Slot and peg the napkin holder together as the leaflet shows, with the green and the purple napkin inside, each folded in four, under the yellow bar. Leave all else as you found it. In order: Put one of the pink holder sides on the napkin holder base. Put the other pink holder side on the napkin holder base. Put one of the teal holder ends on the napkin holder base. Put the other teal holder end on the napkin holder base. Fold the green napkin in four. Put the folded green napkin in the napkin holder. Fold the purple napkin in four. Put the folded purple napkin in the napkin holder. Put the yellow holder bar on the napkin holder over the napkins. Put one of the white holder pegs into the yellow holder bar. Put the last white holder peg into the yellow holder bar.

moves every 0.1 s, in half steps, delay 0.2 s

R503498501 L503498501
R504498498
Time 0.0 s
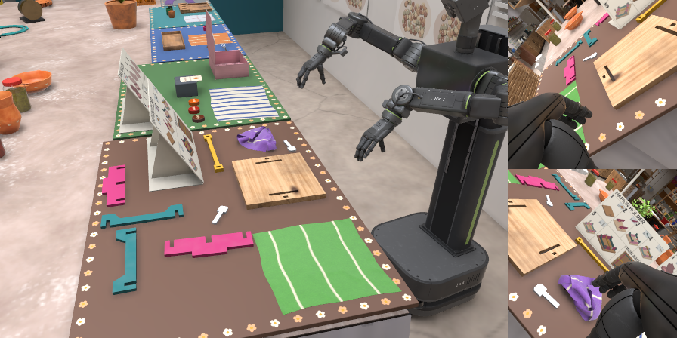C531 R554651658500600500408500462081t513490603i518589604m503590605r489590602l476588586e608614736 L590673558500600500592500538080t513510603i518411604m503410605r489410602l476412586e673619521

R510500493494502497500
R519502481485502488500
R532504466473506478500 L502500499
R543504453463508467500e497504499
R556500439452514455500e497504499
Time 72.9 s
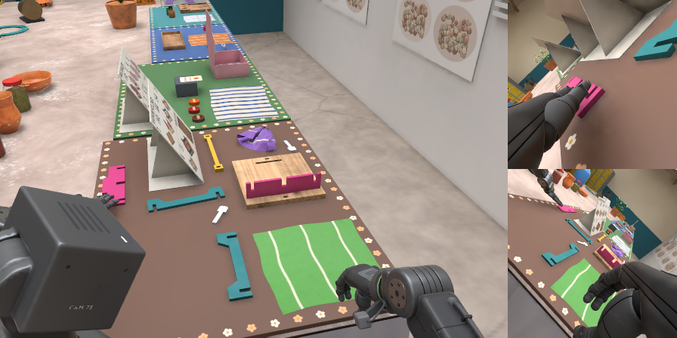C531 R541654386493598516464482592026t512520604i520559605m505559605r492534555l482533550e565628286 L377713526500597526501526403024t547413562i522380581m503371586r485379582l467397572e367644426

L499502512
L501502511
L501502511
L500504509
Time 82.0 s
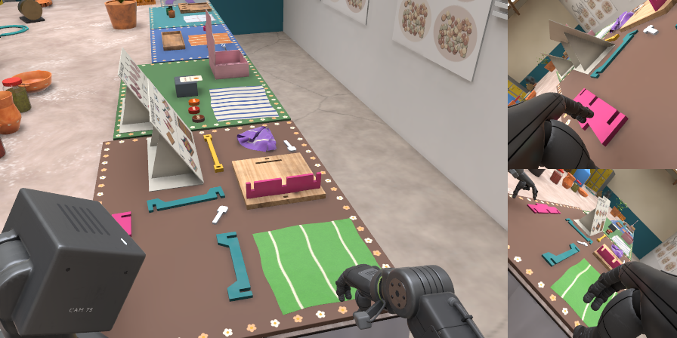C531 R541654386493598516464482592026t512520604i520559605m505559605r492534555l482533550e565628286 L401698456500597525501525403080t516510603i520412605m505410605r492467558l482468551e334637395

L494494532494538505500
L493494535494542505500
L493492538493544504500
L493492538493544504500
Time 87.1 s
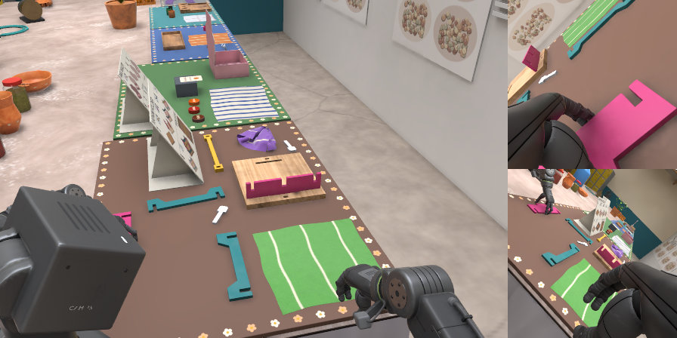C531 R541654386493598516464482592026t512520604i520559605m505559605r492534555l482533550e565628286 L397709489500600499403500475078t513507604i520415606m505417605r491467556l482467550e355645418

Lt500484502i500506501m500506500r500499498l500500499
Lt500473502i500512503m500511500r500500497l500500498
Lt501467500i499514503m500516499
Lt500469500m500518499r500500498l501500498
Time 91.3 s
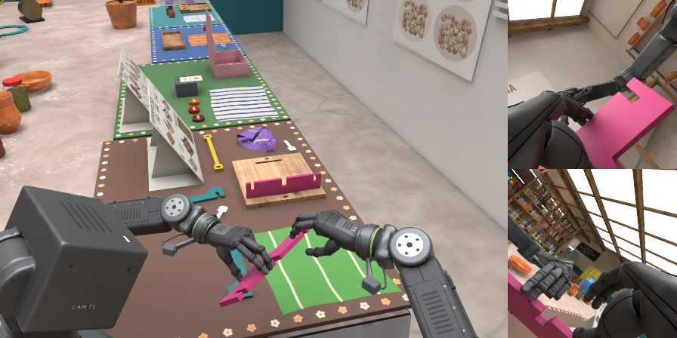C531 R520636408441571539441429539030t512518604i520561605m505561605r492534555l482533550e564645314 L496652404558571459440570539072t513503605i519417606m505418605r492465547l482465543e386650432

hold
R499500498
R497500499
hold
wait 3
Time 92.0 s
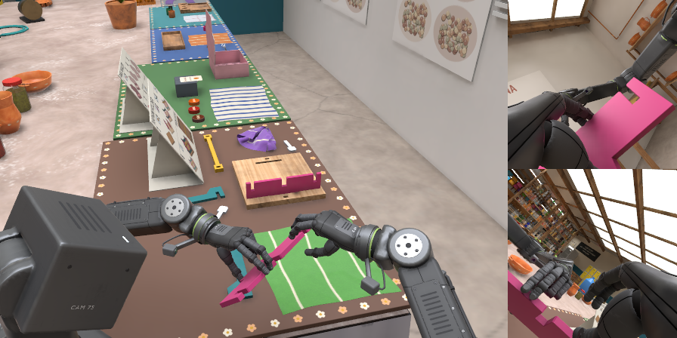C531 R520637409441571539441429539030t512518604i520561605m505561605r492534555l482533550e564646314 L496652404558571459440571538072t513503605i519417606m505418605r492465547l482465543e386650432

B501497502
B502492505
B503487509
R503500496 B504482513
L503498496502500499500 B505476517
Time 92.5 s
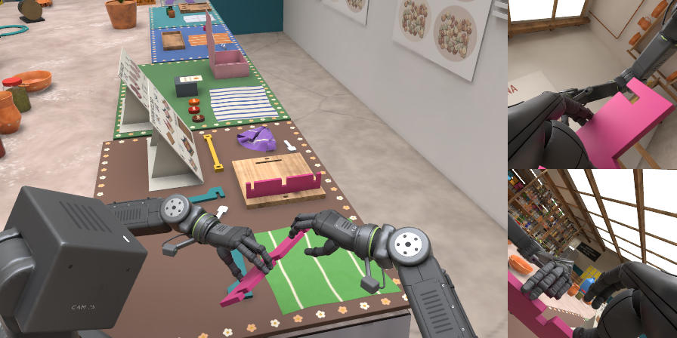C531 R521637409441571538441430539030t512518604i520561605m505561605r492534555l482533550e567646315 L497652404558571460440571538072t513503605i519417606m505418605r492465547l482465543e387650430

B506471520
B508467524
B509462527
L501500497 B510458530
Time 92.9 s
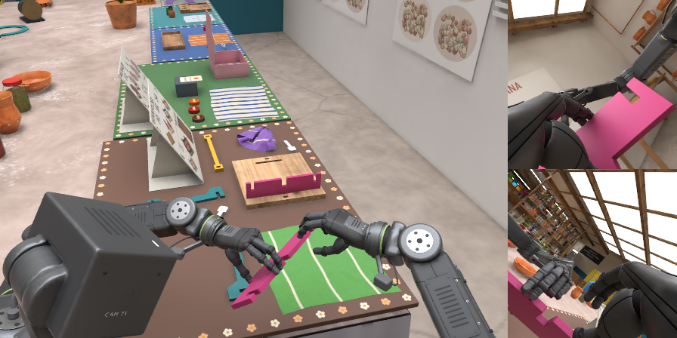C531 R525637409439571536439429536030t512518604i520561605m505561605r492534555l482533550e575646317 L502652404560571463439571535072t513503605i519417606m505418605r492465547l482465543e390650425

B511454533
B513449536
B514445538
B514442541
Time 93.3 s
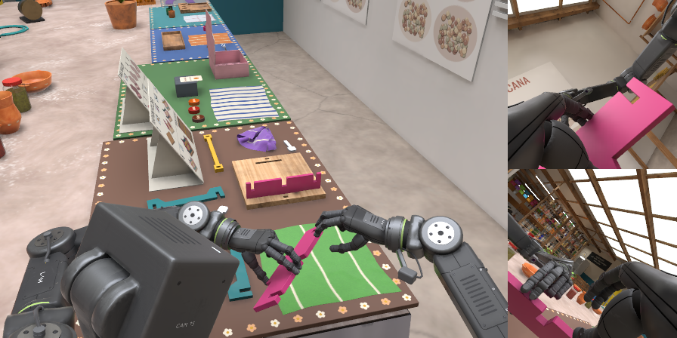C531 R535637411436571529436429530030t512518604i520561605m505561605r492534555l482533550e596646326 L512652403564571469436571529072t513503605i519417606m505418605r492465547l482465543e400650411

B515440543
B516437545
B517434547
B518432549
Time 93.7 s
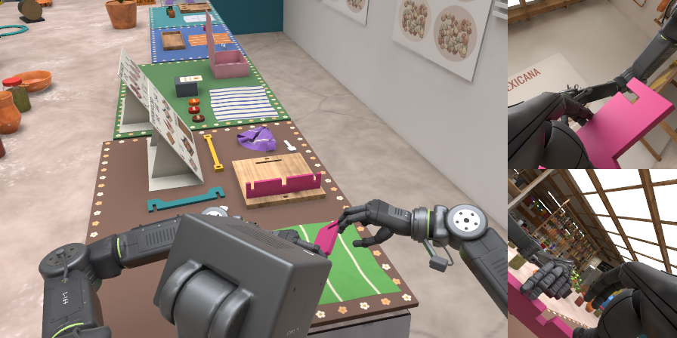C531 R545637414433571522433429523030t512518604i520561605m505561605r492534555l482533550e613646335 L524652403567571476433571522072t513503605i519417606m505418605r492465547l482465543e410650401

B518430550
B519428551
B519427551
B519427552
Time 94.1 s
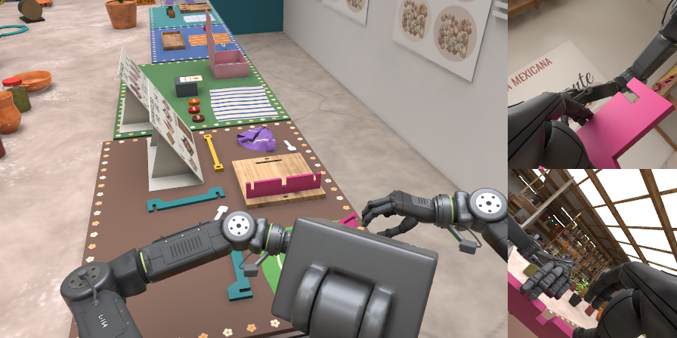C531 R560637421430571511430429511030t512518604i520561605m505561605r492534555l482533550e642646356 L540652407570571488430571511072t513503605i519417606m505418605r492465547l482465543e431650384

B519427552
B519427552
B519427552
B519428552
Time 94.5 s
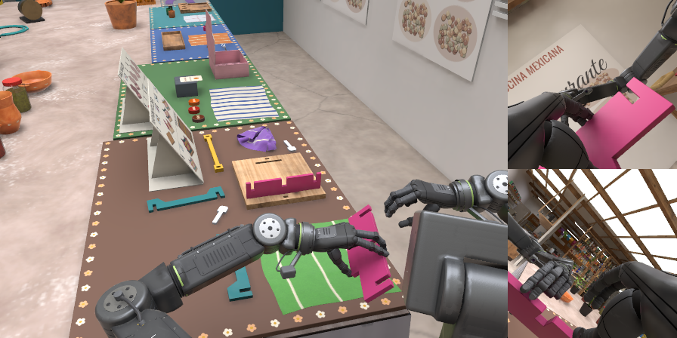C531 R571637428429571502429429502030t512518604i520561605m505561605r492534555l482533550e659646372 L554652411571571497429571501072t513503605i519417606m505418605r492465547l482465543e446650376

B519430550
B518431549
B517433548
B516435546
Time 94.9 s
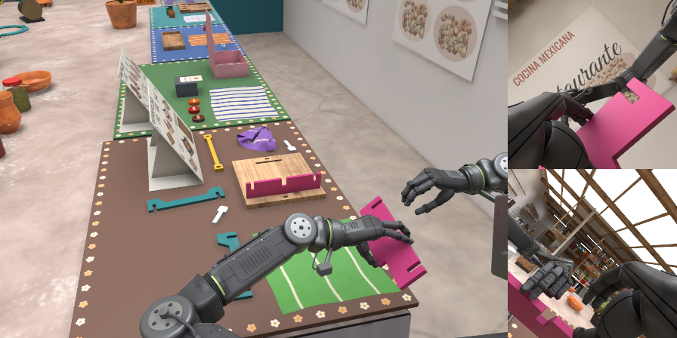C531 R583637438430571491430429491030t512518604i520561605m505561605r492534555l482533550e678646396 L568652419570571508430571490072t513503605i519417606m505418605r492465547l482465543e466650367

L498498496 B516438544
B515440542
B514444540
B513447538
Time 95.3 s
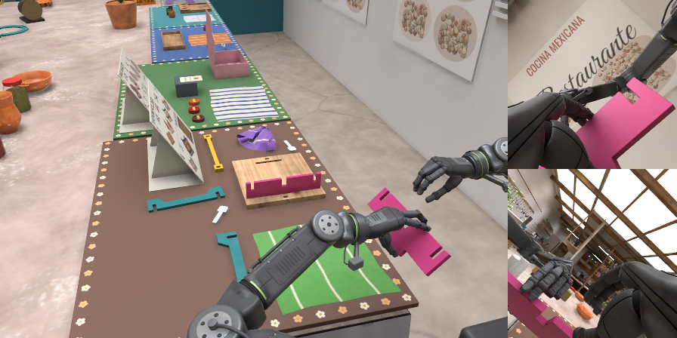C531 R592637448432571481432429481030t512518604i520561605m505561605r492534555l482533550e692646420 L580652428568571518432571481072t513503605i519417606m505418605r492465547l482465543e486650362

B512451535
Li501512502m499518499r499499500 B511455532
B510460528
B509464525
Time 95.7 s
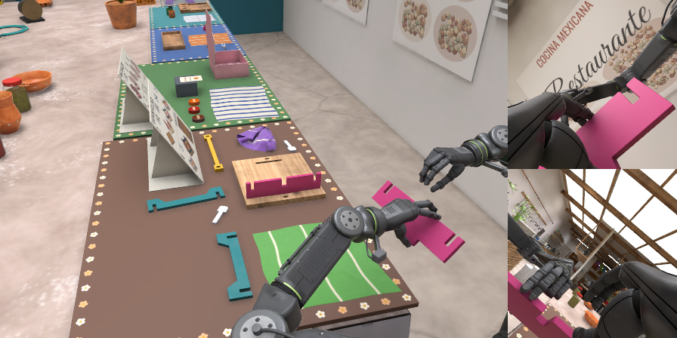C531 R598637458434571473434429474030t512518604i520561605m505561605r492534555l482533550e701646441 L588652436566571525434571473072t513503605i519417606m505418605r492465547l482465543e503650360

B507469522
B506474519
B505479515
B504484511
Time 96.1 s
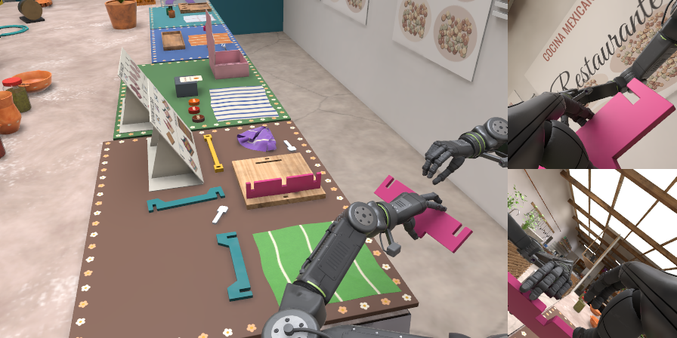C531 R602637466437571468437429468030t512518604i520561605m505561605r492534555l482533550e706646459 L594652443564571531437571468072t513503605i520417606m505418605r491464547l482465543e516650360

B502489508
hold
B501496503
B504489508
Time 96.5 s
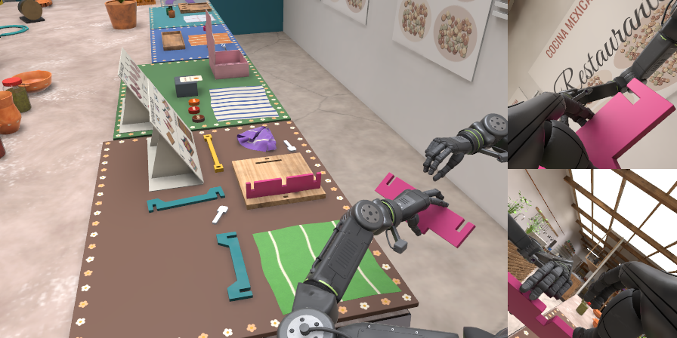C531 R603637468438571466438429467030t512518604i520561605m505561605r492534555l482533550e707646463 L596652445563571532438571466072t513503605i520417606m505418605r491464547l482465543e520650360

B507478516
B511468524
B514458531
B517450537
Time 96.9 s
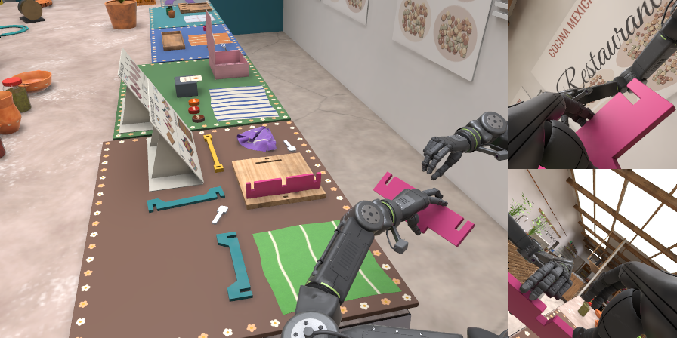C531 R603637471439571464439430464030t512518604i520561605m505561605r492534555l482533550e708646472 L596652448562570535439571464072t513503605i520417606m505418605r491464547l482465543e526650361

B519444541
B521440545
B523437547
B523436547
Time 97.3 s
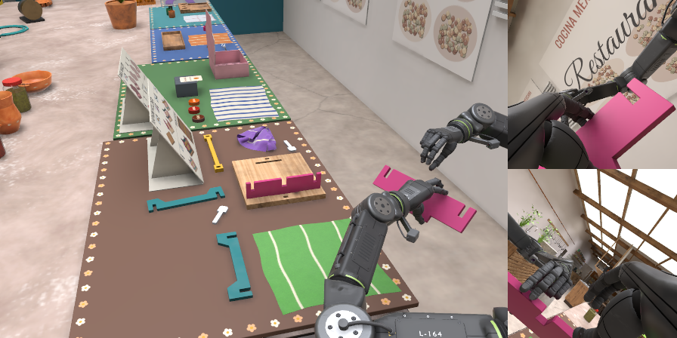C531 R605637481443571459443429459030t512518604i520561605m505561605r492534555l482533550e709646490 L601652458558571541443571458072t513503605i520417606m505418605r491464547l482465543e537650364

B522438546
Li499512502m500518499 B520442544
B519447540
B516454534
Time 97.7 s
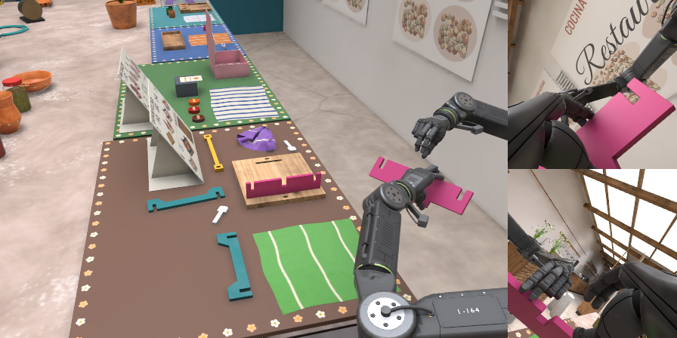C531 R606637498450571450450429450030t512518604i520561605m505561605r492534555l482533550e706646526 L605652474551571549450570450072t513503605i520417606m505418605r491464547l482465543e558650372

B513462528
B509472521
B506483513
B502493505
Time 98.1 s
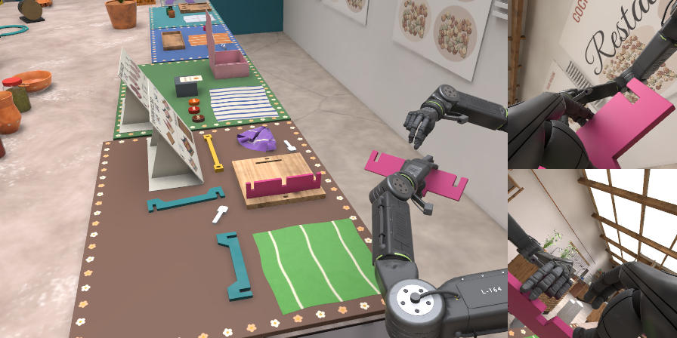C531 R604637508455571445455429446030t512518604i520561605m505561605r492534555l482533550e702646543 L606652484546571553455570445072t513503605i520417606m505418605r491464547l482465543e568650377

B502496503
B504492506
B508486511
B511480516
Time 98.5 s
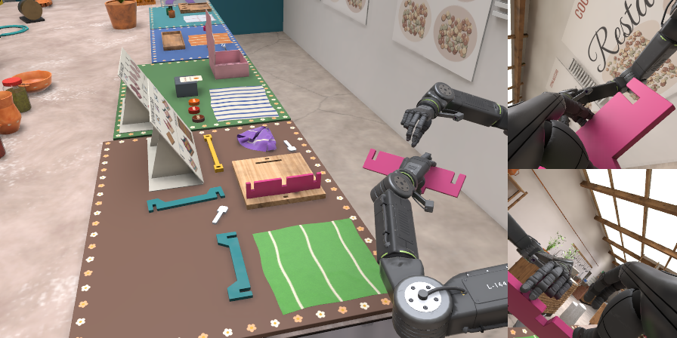C531 R604637509456571445456429445030t512518604i520561605m505561605r492534555l482533550e701645546 L606652485545571555456571444072t513503605i520417606m505418605r491464547l482465543e570650377

B514475520
B517470524
B520465528
B523461532
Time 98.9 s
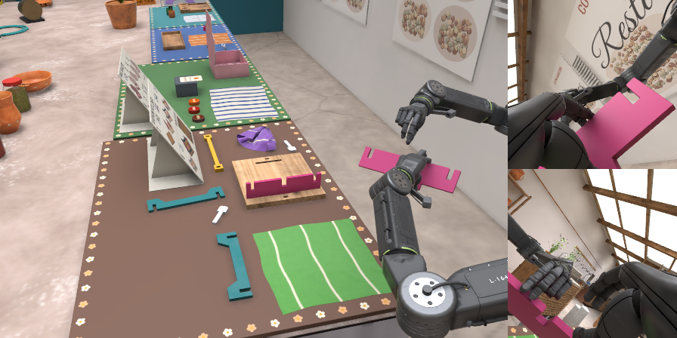C531 R601637515459571443458429443030t512518604i520561605m505561605r492534555l482533550e697646555 L605652491543571556459571442072t513503605i520417606m505418605r491464547l482465543e573650382

B526457536
B528453539
B530449542
B532445544
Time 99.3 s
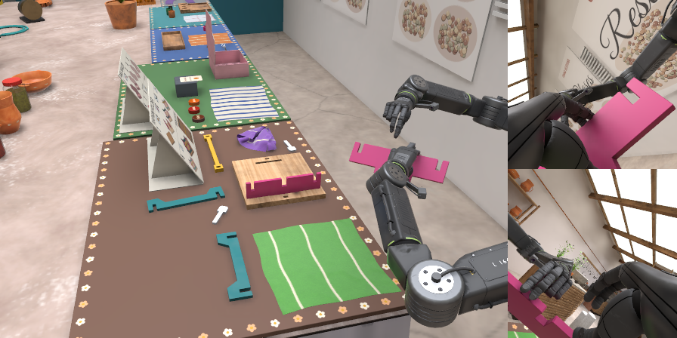C531 R595637524464571439464429439030t512518604i520561605m505561605r492534555l482533550e687646574 L601652501537571560464571439072t513503605i520417606m505418605r491464547l482465543e579650389

B534443546
B536441548
B537439550
B538437552
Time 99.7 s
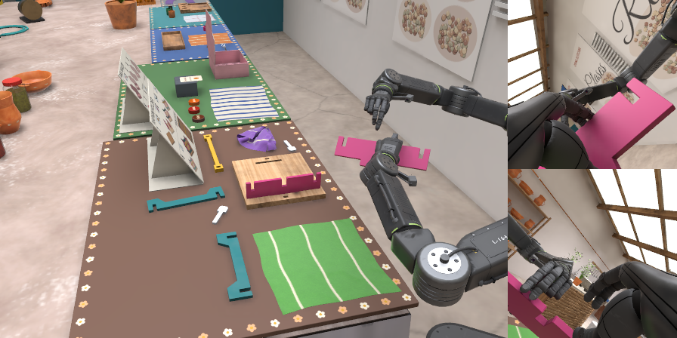C531 R583637539473571435473429435030t512518604i520561605m505561605r492534555l482533550e664646605 L593652517528571565474571434072t513503605i520417606m505418605r491464547l482465543e588650405

B539437552
B539436552
B539436552
B538437552
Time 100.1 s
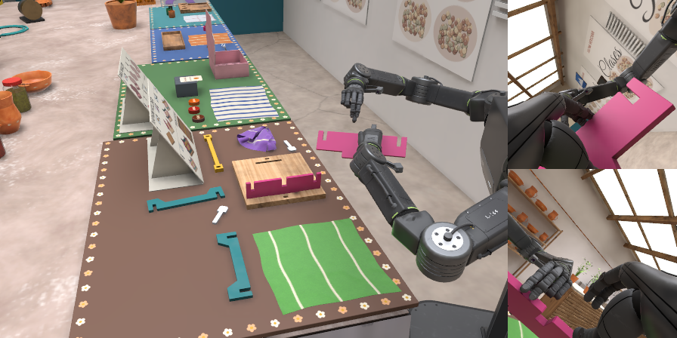C531 R571637551482571432482429431030t512518604i520561605m505561605r492534555l482533550e645646624 L583652530519571568483571431072t513503605i520417606m505418605r491464547l482465543e593650417

B538438552
B537439550
B536441548
B534444546
